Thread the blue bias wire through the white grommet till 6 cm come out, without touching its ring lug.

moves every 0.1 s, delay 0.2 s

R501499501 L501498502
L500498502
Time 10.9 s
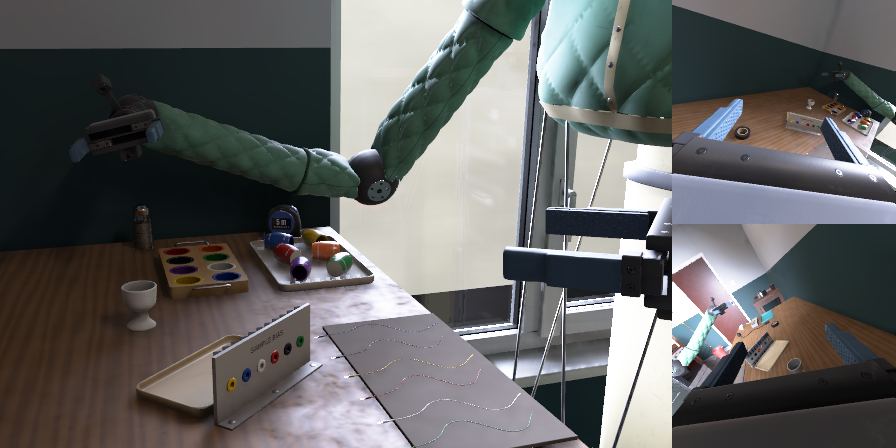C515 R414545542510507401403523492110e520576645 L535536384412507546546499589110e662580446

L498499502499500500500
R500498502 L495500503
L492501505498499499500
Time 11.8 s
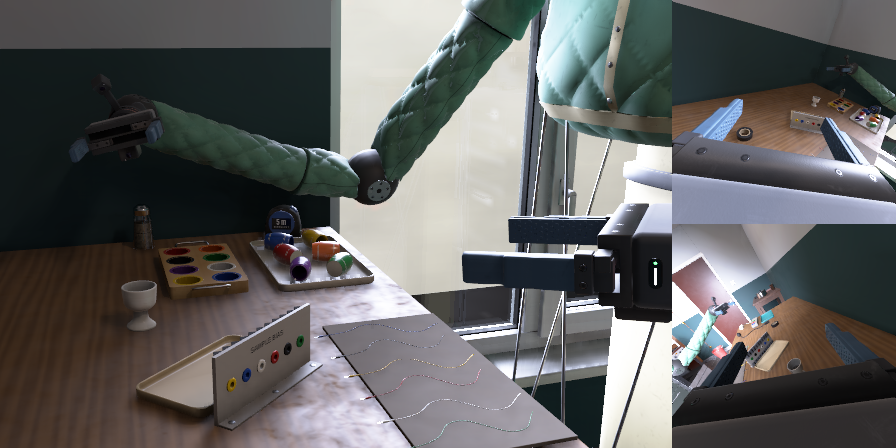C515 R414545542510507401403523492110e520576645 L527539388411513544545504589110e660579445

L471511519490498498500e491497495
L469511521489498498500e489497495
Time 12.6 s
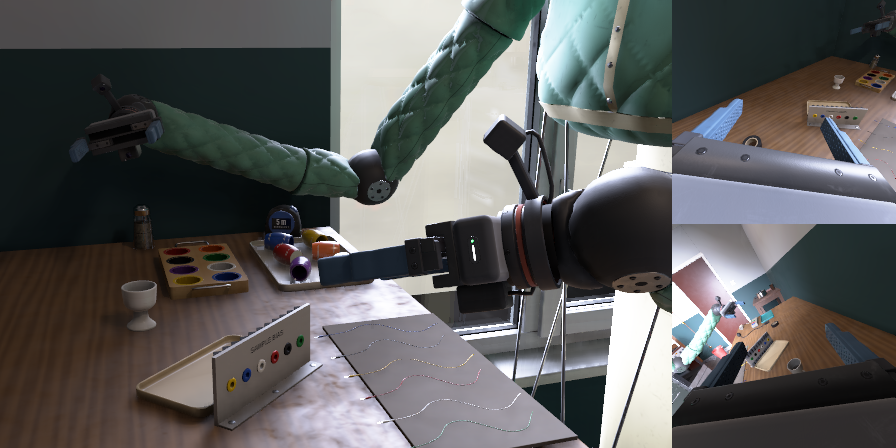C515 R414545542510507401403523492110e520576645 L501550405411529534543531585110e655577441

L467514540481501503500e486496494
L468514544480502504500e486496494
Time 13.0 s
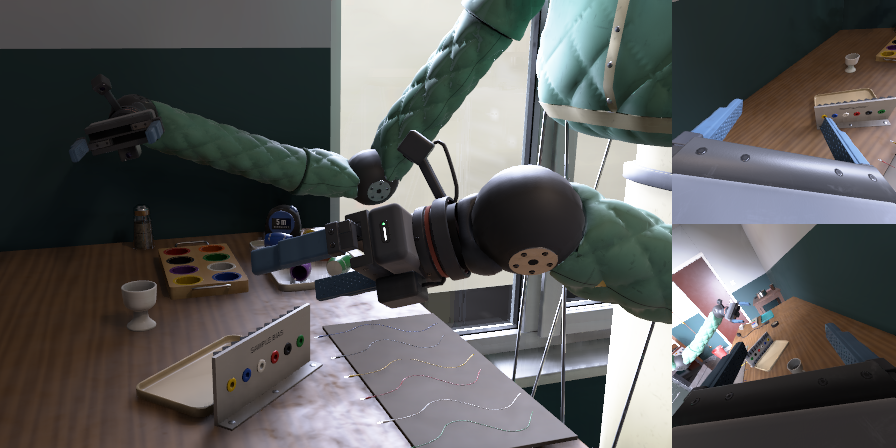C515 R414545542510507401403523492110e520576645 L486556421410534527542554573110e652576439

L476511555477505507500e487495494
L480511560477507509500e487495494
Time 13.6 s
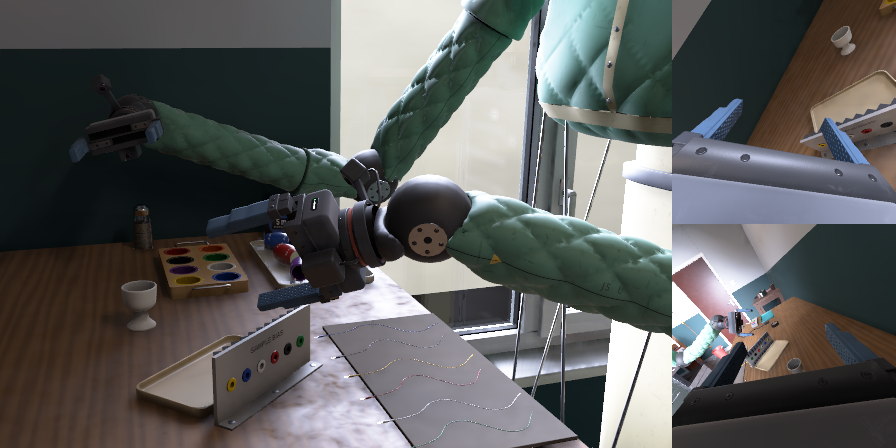C515 R414545542510507401403523492110e520576645 L472564456407529523536588532110e646573435

L499494574475513521500e482490488
L500481567476513524500e478488487
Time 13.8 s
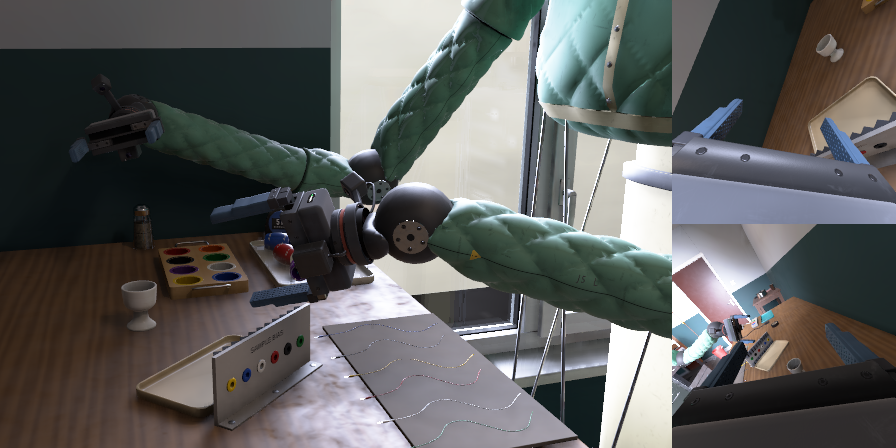C515 R414545543510507401403523492110e520576645 L470566472406523525527595514110e644572434

L501470561476513527500e475485486
L502464553478513528500e472484486
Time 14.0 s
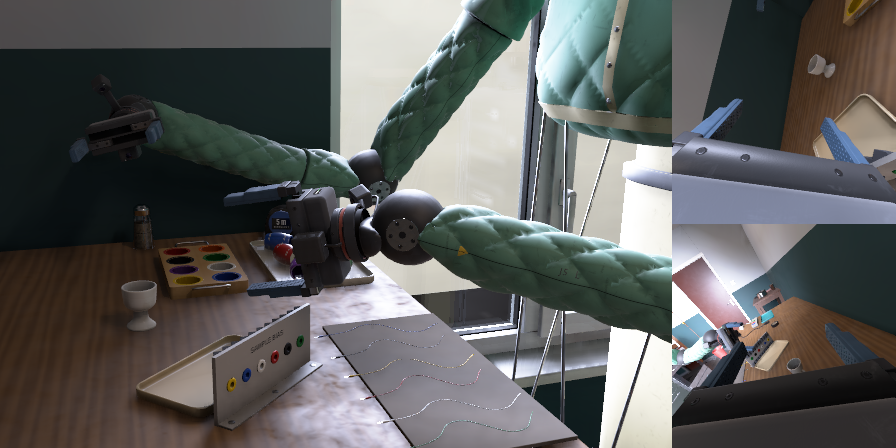C515 R414545543510507401403523492110e520576645 L470564487406513531512599494110e641571433

L504460551479514529500e470483486
L508460552479515529500e468483486
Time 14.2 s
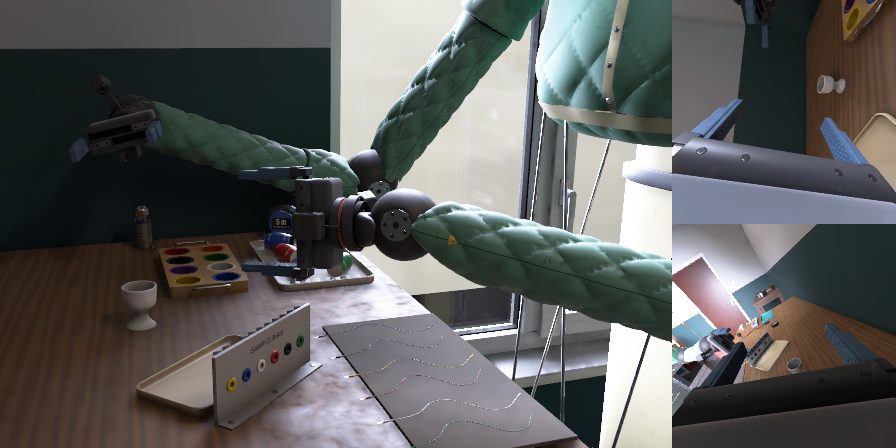C515 R414545543510507401403523492110e520576645 L470558499407501537492597477110e637568431

L514462552479516529500
L521467555478518530500e468480487
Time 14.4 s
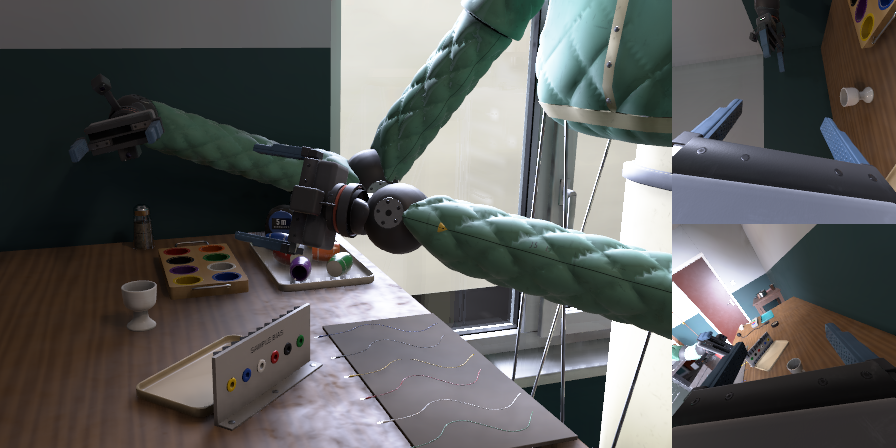C515 R414545543510507401403524492110e520576645 L471550510413488547470589465110e631566429

L526475554478519528500e469481490
L531485553478521527500e470481491
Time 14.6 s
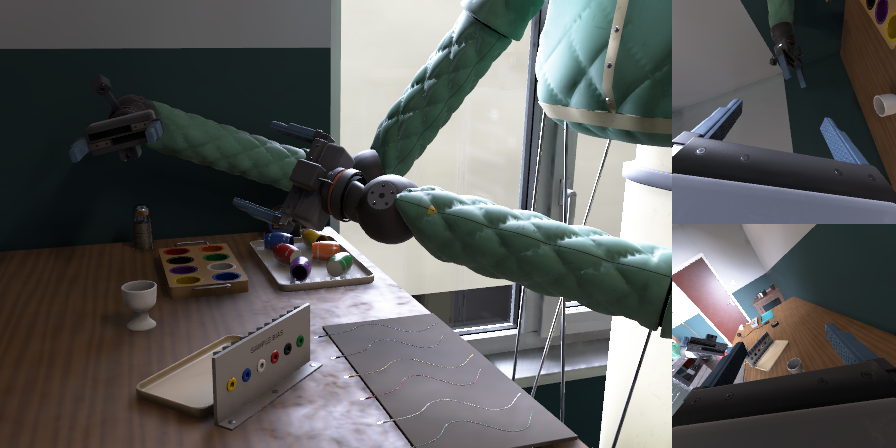C515 R414545543510507401403524492110e520576645 L474543521422479559448574457110e626562426

L536495551477522525500e470481491
L540504548476523525500e470480491
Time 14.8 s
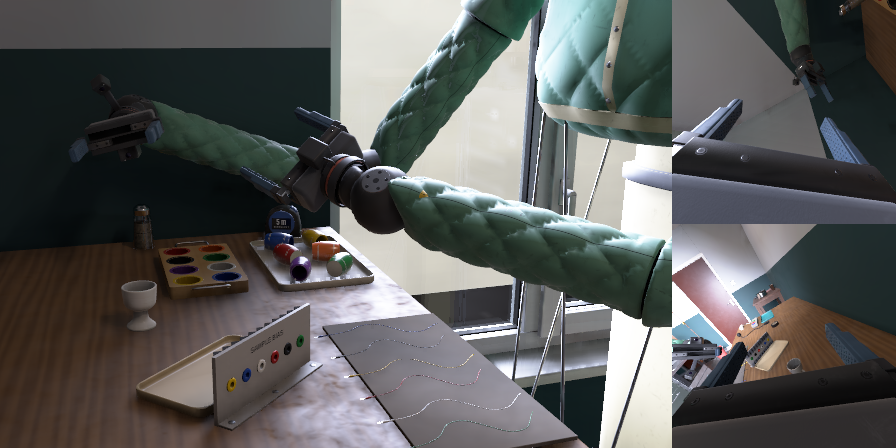C515 R414545543510507401403524492110e520576645 L480539532436475572429555455110e620559424

L542514541476524523500e472480492
L543522535475525521500e472479493
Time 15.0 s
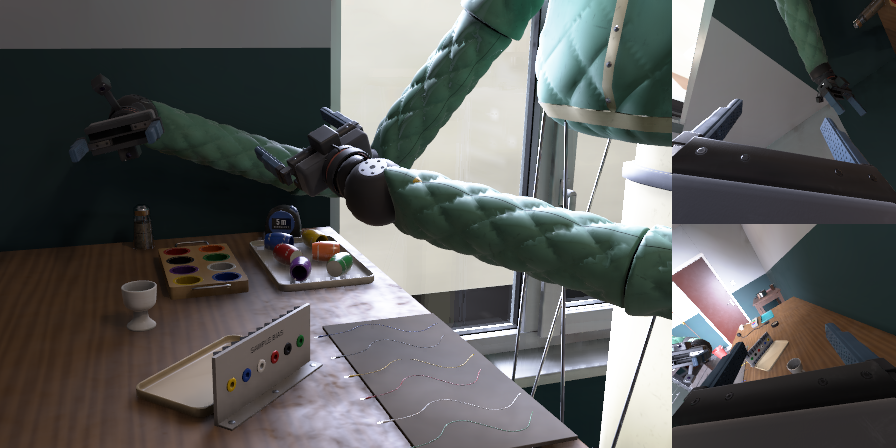C515 R414545543510507401403524492110e520576645 L488539543453478585414533461110e615555423

L542529527475524519500e473479493
L541535519474524518500e474479494
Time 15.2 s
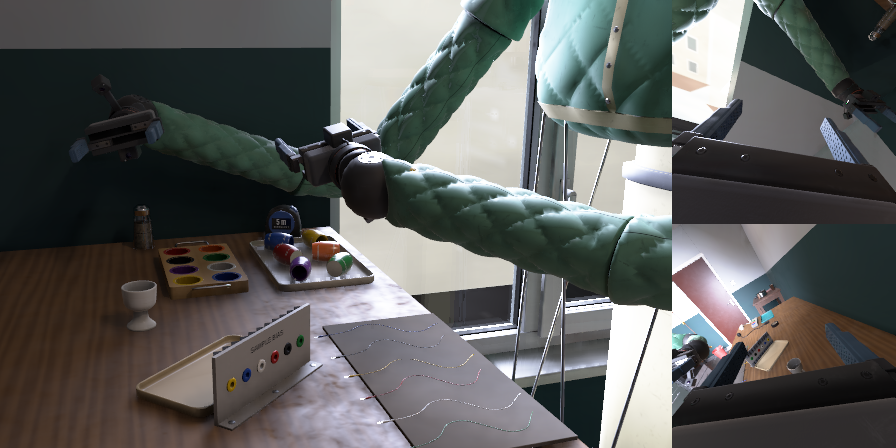C515 R414545543510507401403524492110e520576645 L496543552471487595405512472110e610551421

L538540510473524517500e474479495
L534542501472523515500e475479495
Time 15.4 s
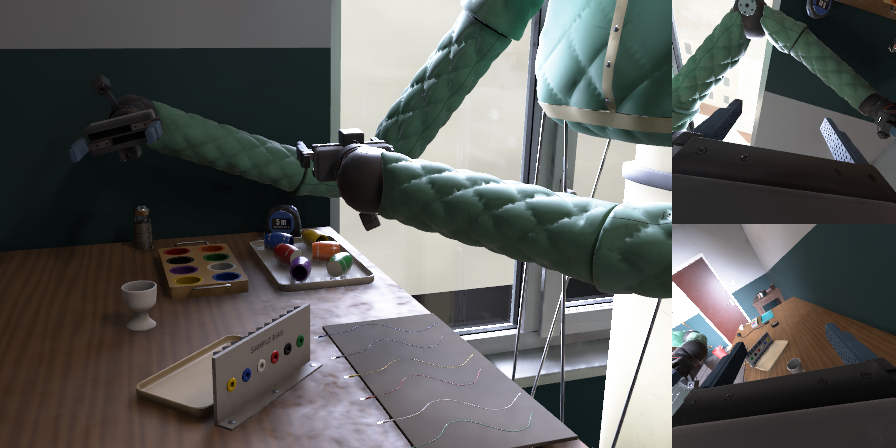C515 R414545543510507401403524492110e520576645 L505550557488502599401495488110e606547419

L530543493472522513500e475479496
L526541487471520511500e476477496
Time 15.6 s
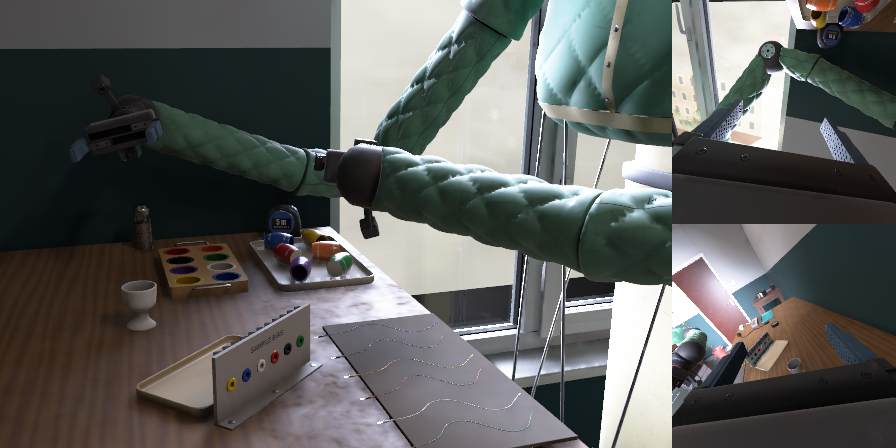C515 R414545543510507401403523492110e520576645 L513559559503520598402483507110e602543418

L520537482472517510500e477477497
L515534477472515509500e477477497
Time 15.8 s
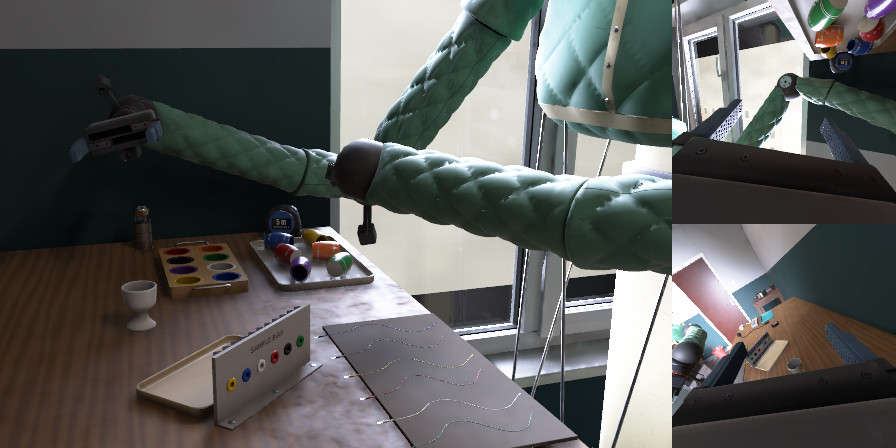C515 R414545543510507401403524492110e520576645 L519569557515540590406477526110e597538417

L511530474473513508500e478478497
L507525472473510508500e479478498
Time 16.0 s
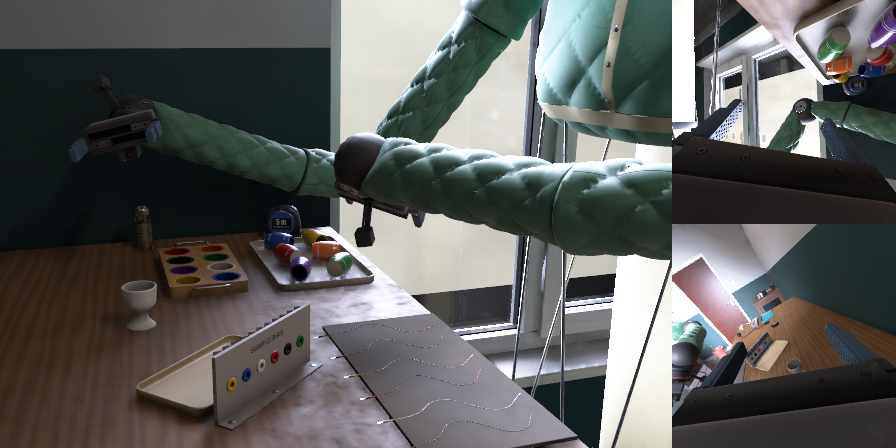C515 R414545543510507401403523492110e520576645 L522576553521558579412477541110e593533416

L503520472474508509500e480478498
L500516471475506509500e481477499
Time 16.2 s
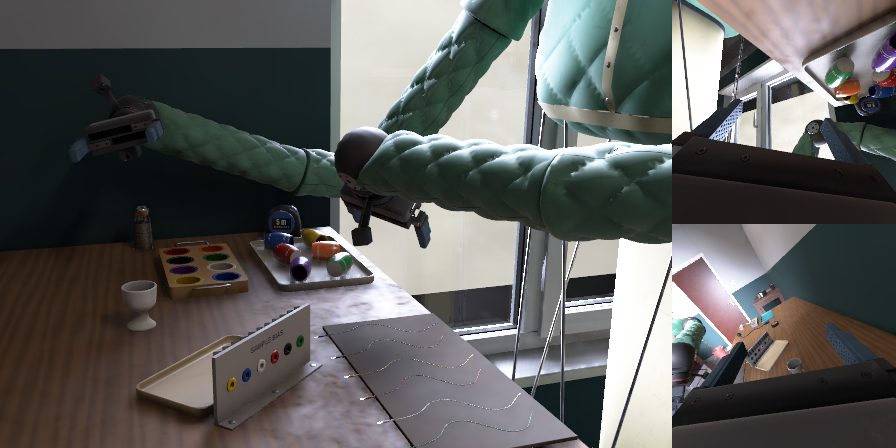C515 R414545543510507401403524492110e520576645 L524583547524573564417481553110e590529415

L497512471476504509500e482478499
L494507471477503510500
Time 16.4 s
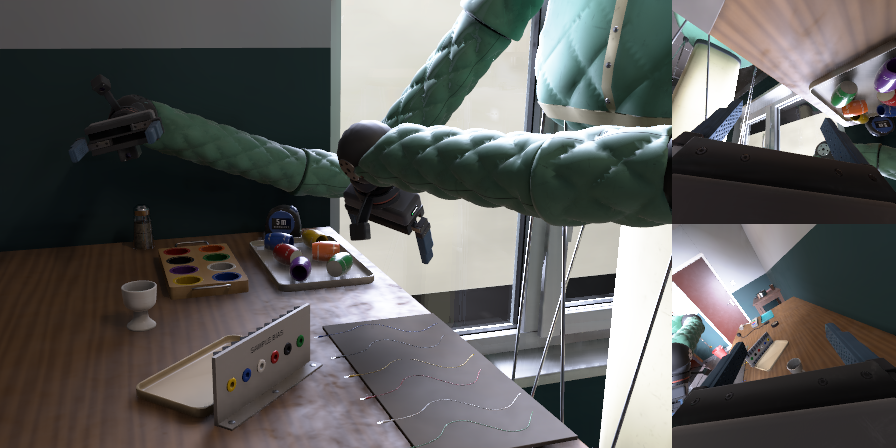C515 R414545543510507401403523492110e520576645 L524587542521585549421486560110e586524414

L493504472479503510500
L491501471480502510500
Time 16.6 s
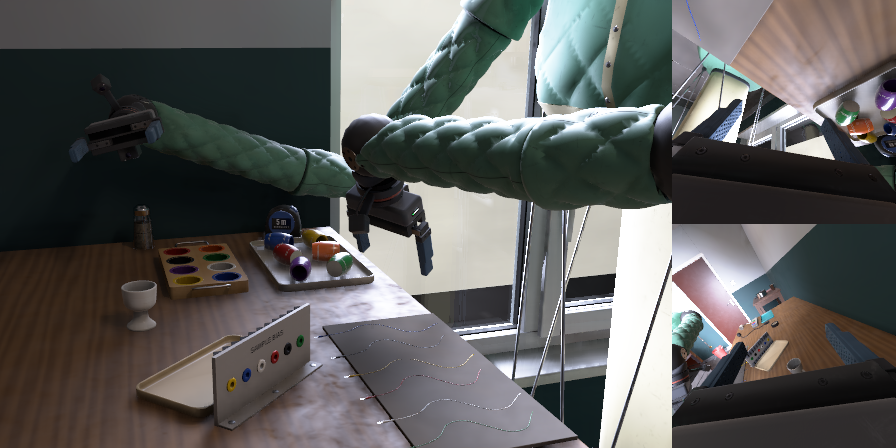C515 R414545543510507401403523492110e520576645 L523590536517593533423491564110e583520414

L490499473482501510500
L490497476484500510500
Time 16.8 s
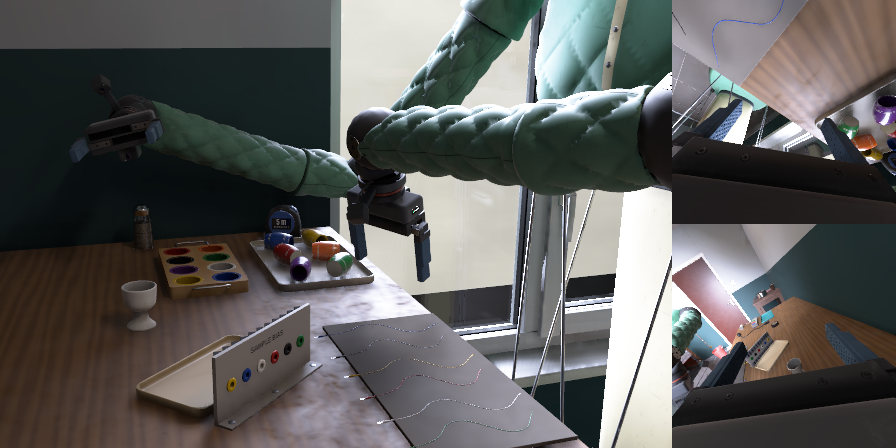C515 R414545543510507401403524492110e520576645 L521591529510598519425495566110e581515413

L489495477485500510500e488483501
L489493478486500510500e488482501
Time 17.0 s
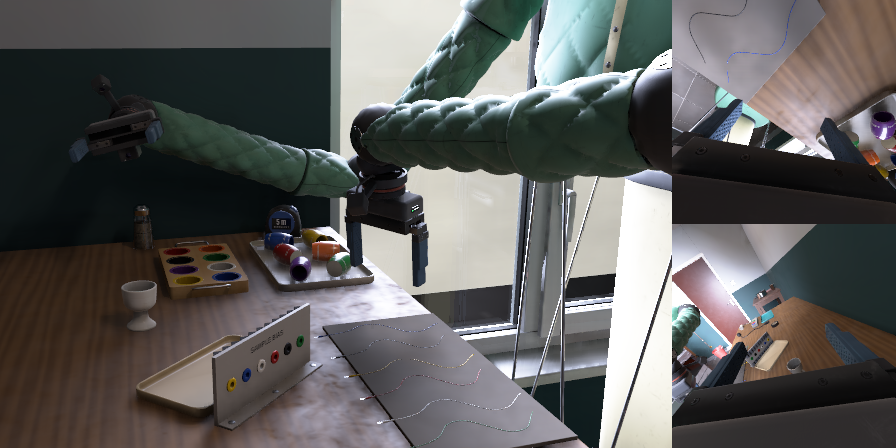C515 R414545543510507401403524492110e520576645 L519591524503600507426498567110e579512413

L490492480487500509500e490485501
L492492483489499508500e492488501
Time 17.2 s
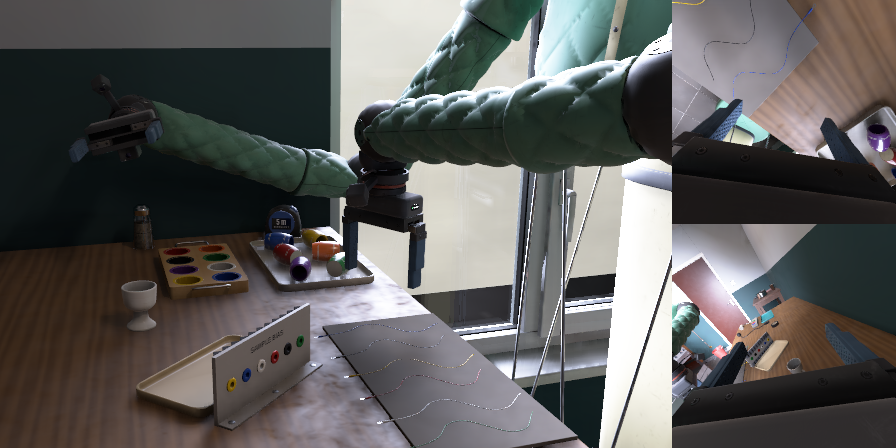C515 R414545543510507401403523492110e520576645 L516590519496600496426499567110e577508413

L492491484490499508500e493489501
L492491486491499508500e494490500
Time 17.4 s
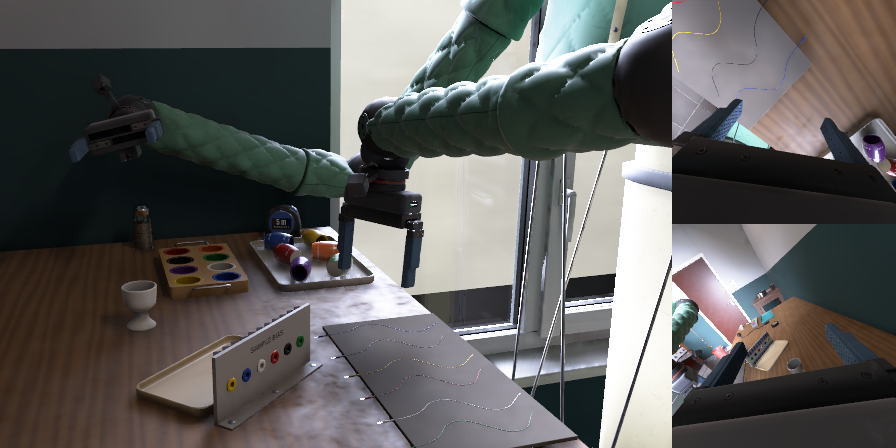C515 R414545543510507401403524492110e520576645 L514588516490599488426501567110e575506413

L494492488493500507500e495492501
L495493490494500505500e496493500
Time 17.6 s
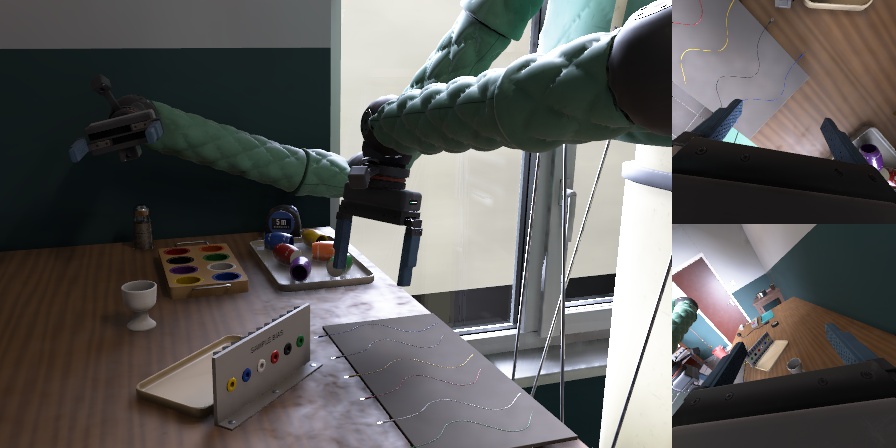C515 R414545543510507401403524492110e520576645 L512587512484597481425501566110e574503413

L496493492495500504500e496494501
L498495495496500504500e497496501
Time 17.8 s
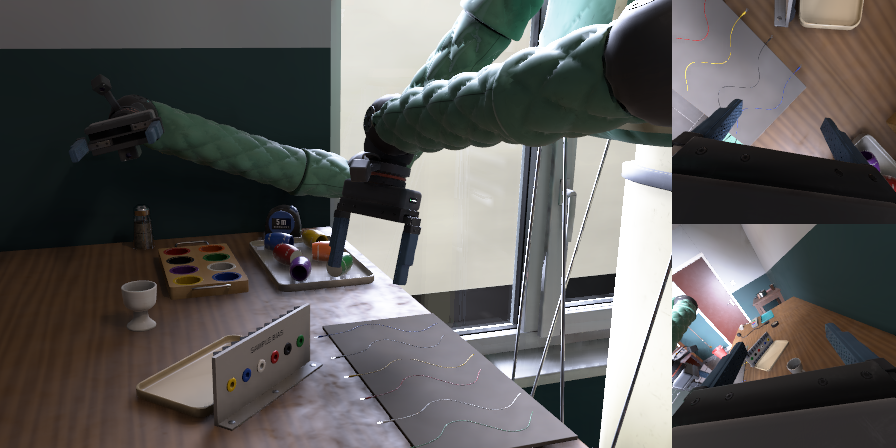C515 R414545543510507401403524492110e520576645 L511585510480595476425500566110e573502413

L499496496
hold
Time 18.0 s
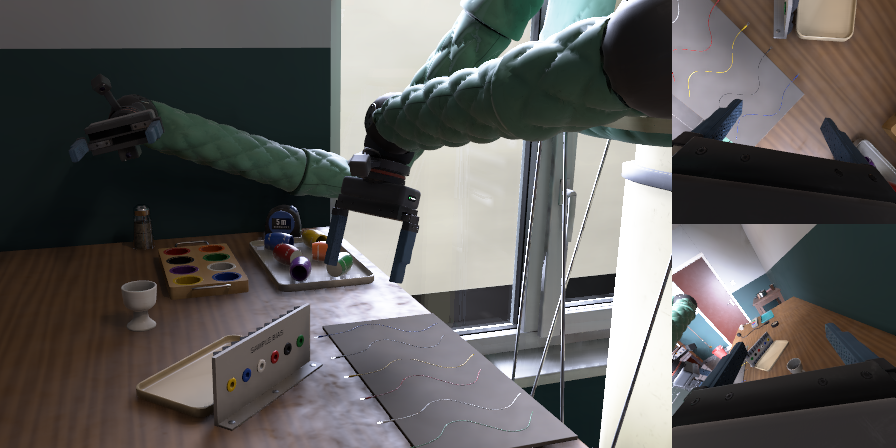C515 R414545543510507401403523492110e520576645 L509584509477594473425501566110e573501413

hold
hold
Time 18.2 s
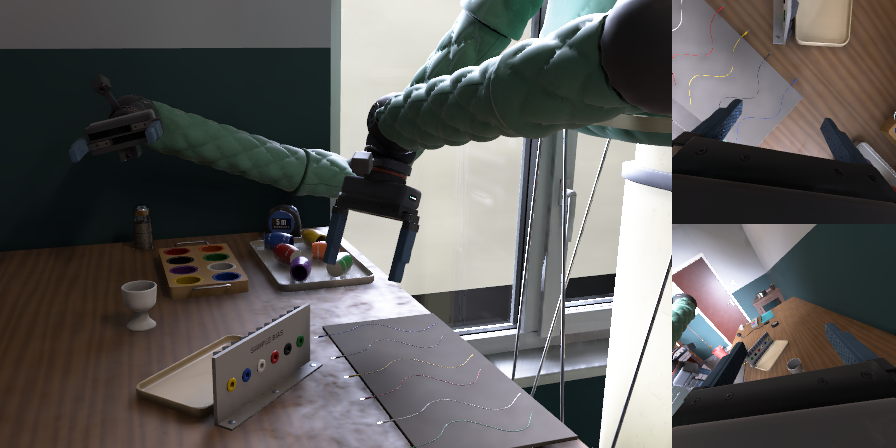C515 R414545543510507401403523492110e521576645 L509584508476593472425500566110e573500413

L501498500
hold
L502497500
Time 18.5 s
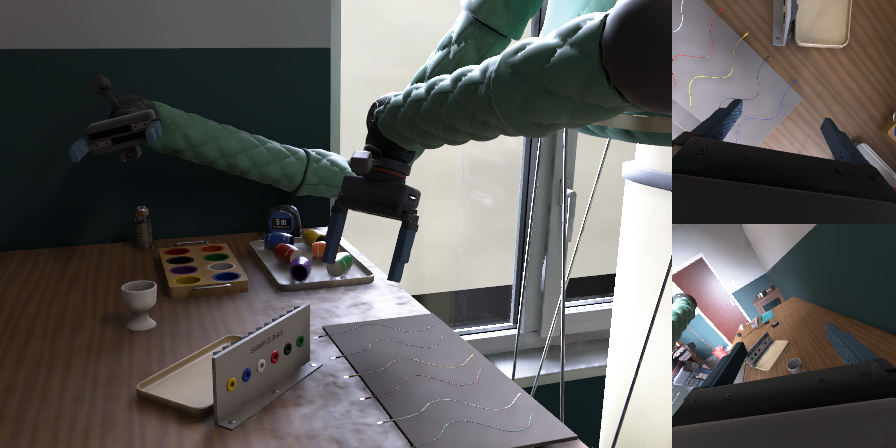C515 R414545543510507401403524492110e521576645 L509584508476593472425500566110e573500413

L503497500
hold
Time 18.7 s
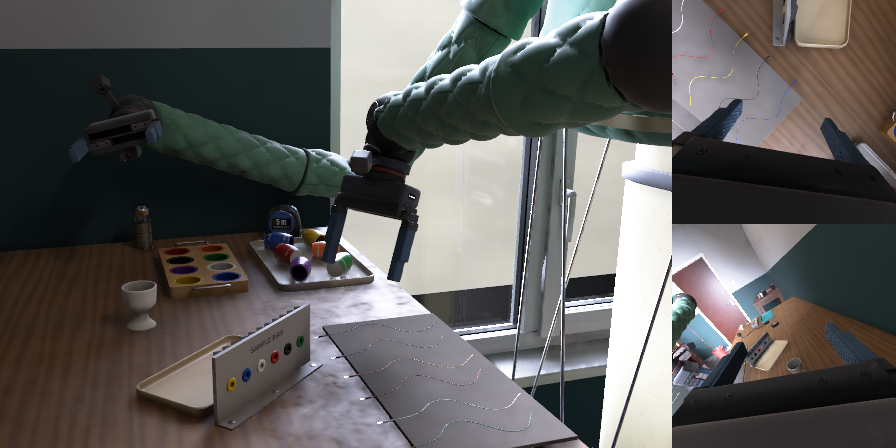C515 R414545543510507401403524492110e521576645 L509583508476593472425500566110e573500413

hold
hold
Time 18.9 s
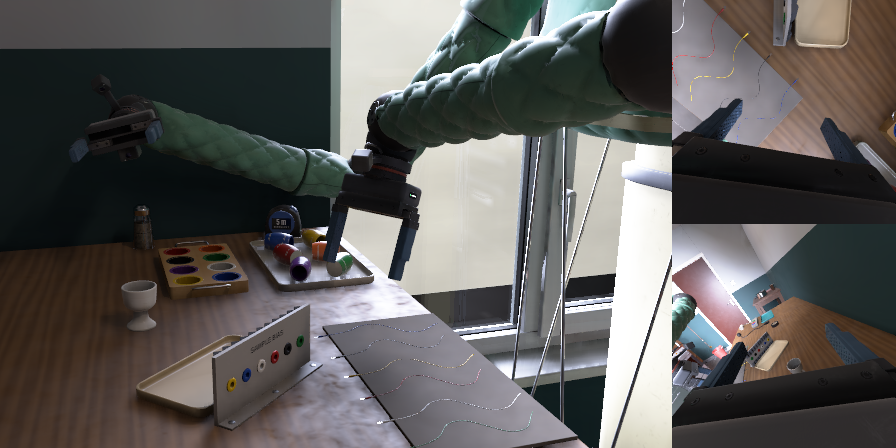C515 R414545543510507401403523492110e521576645 L509583508476593472425500566110e573500413

L500504499502499499460
L500510498505499497460
L500516498507499494460
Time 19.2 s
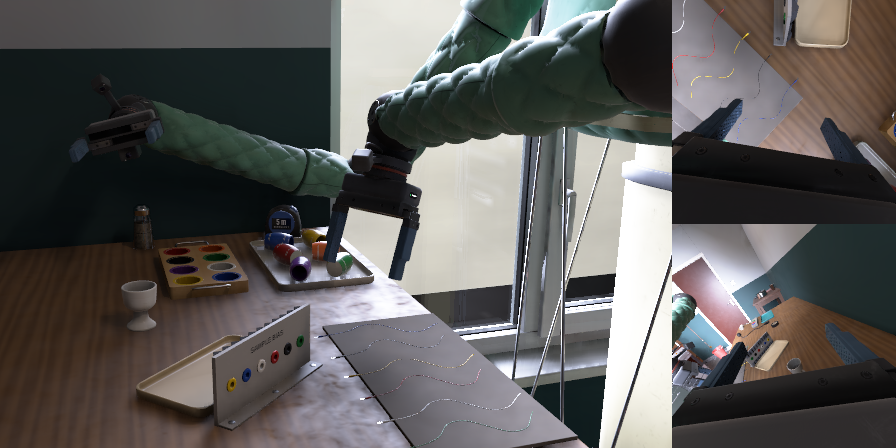C515 R414545543510507401403524492110e521576645 L509583508476593472425500566110e573501413

L500519498509499493460
L500520497510499492460e508510498
